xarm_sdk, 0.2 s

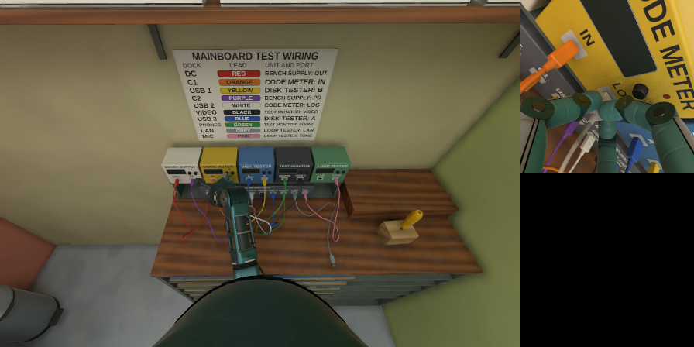R 609 131 163, 85 -2 -52, 25 -87 43, 4, tips 0 -15 151, 0 0 144, -13 8 151. Base. Head 0 50. Camera 101 0 815, 64 0 -76, 0 -100 0
arm.set_servo_cartesian([609.2, 131.0, 162.7, 140.3, -47.2, 47.3])
arm.set_gripper_position(24)
arm.move_thumb(0.0, -15.3, 151.0)
arm.move_index(-0.5, -0.3, 144.1)
arm.move_middle(-13.3, 7.7, 151.1)
base.move(0.0, 0.0, 0.0)
head.move(0.0, 50.0)

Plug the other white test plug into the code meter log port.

arm.set_servo_cartesian([619.0, 130.0, 162.1, 139.9, -47.5, 47.5])
arm.set_gripper_position(0)
arm.move_thumb(1.0, 1.4, 142.2)
arm.move_index(-5.0, -3.0, 141.2)
arm.move_middle(5.7, -9.3, 137.1)
base.move(0.1, 0.0, 0.0)
head.move(0.0, 49.9)
